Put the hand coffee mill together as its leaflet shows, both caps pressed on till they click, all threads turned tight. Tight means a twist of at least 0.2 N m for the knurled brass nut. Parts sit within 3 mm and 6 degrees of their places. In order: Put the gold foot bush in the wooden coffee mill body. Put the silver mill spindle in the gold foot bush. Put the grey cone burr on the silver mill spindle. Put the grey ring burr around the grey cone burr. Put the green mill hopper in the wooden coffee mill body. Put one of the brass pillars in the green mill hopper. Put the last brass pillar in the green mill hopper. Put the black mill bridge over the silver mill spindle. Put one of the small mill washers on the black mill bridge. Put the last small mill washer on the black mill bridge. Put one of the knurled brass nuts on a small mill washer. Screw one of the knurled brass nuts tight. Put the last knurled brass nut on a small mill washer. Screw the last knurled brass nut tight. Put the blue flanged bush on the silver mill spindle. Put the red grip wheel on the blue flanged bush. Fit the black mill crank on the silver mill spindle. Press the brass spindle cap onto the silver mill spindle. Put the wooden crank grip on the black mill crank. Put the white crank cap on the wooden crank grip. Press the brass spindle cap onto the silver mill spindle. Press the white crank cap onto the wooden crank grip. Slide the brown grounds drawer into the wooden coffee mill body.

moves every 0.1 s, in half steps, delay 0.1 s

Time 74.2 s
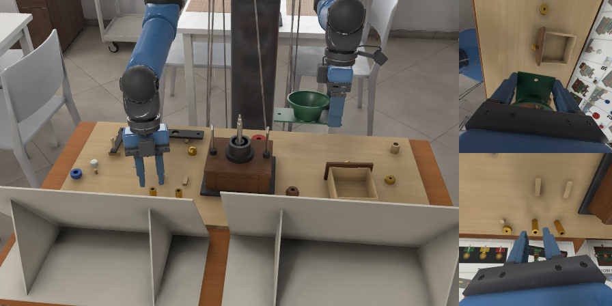C539 R454680444503598479599500517031e458607535 L555653470499599485490485402072e567619556

L397452471504500501500
L397458478508500501500
L398466485512500500500
L412484495514500500500
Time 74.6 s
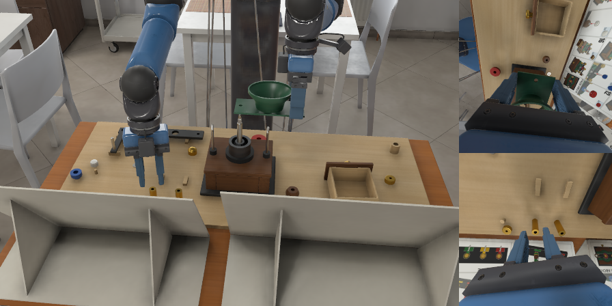C539 R454680444503598479599500517031e458607535 L532643464499599489490489401072e559615543

L431504502514500500500
L458528505512500500500
L483548505510500500500
L494552503
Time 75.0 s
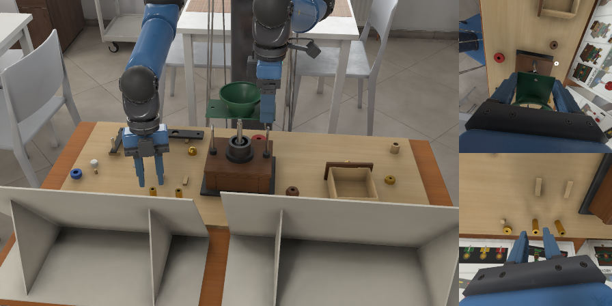C539 R454680444503598479599500517031e458607535 L519646464500600499490499400072e551610535

L500544502
L502524502
hold
hold
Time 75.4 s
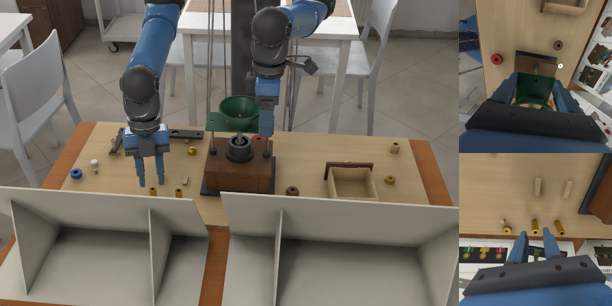C539 R455680444503598479599500517031e458607535 L519654465500600500490500400072e552611536

L498500500
hold
L498502498
L500506498500498502500
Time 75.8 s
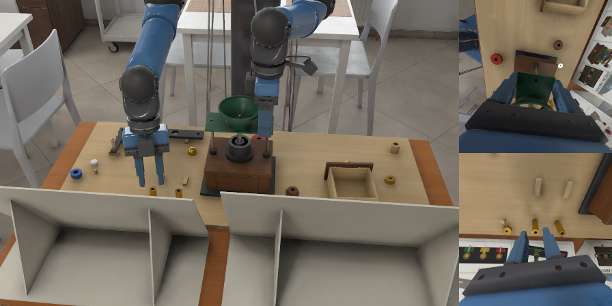C539 R454680444503598479599500517031e458607535 L519654465500600500490500400072e552611536

L500508500
L500510502
L500508502
hold
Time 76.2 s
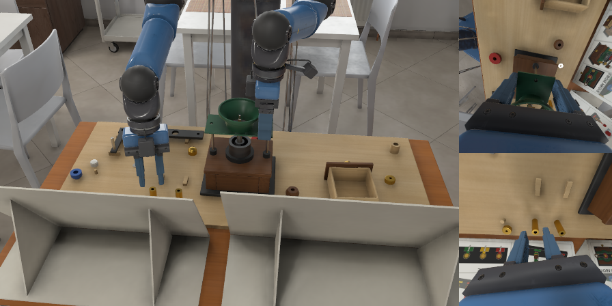C539 R454680444503598479599500517031e458607535 L519656464499600500491500400072e552611536

hold
hold
R500504500 L500518502500502498500
R500510502 L500534502499502496500
R500512502 L502540500
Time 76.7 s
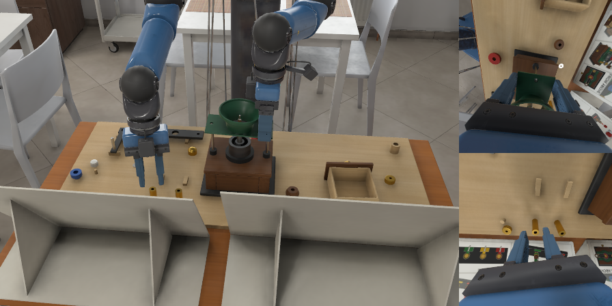C539 R454681444503598479599500517031e458607535 L519659465499600500491500400072e552611537

R498512500502498498500 L500536498
R498510500 L500528500498502500500
R500510500500500500500 L500518500
R500508502 L500512502
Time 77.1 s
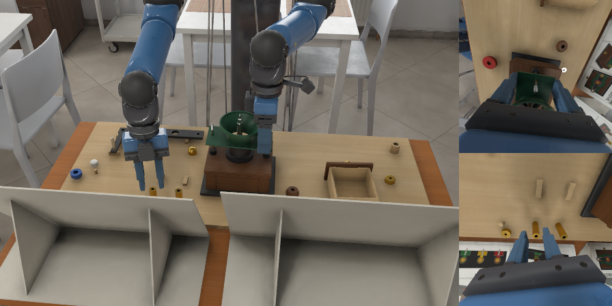C539 R454683444504598480598499518031e458606534 L519666464501600500490500401072e552612537

R500506502 L500512502
R500506500 L500516500
R500506500 L500520500
R500506500 L500522500500500500500
